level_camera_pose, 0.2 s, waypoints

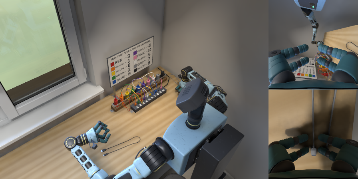R 378 1302 1284, 0 100 0, 92 0 40, 20, tips 19 -18 109, 19 18 109, -19 19 109, -19 -18 108. L -151 1038 736, 91 -1 41, 8 98 -15, 20, tips 19 18 109, 19 -18 109, -19 -18 109, -19 18 109. Base. Camera 1294, -1 70 71, 100 2 0
R594826571500600500592500540020t500500500i500500500m500500500r500500500 L462760434591499541508598485020t500500500i500500500m500500500r500500500 B500500500

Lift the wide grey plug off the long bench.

R595826571500600500592500540012t500504501i500495501m500496501r500504501 L462760434591499541508598484020
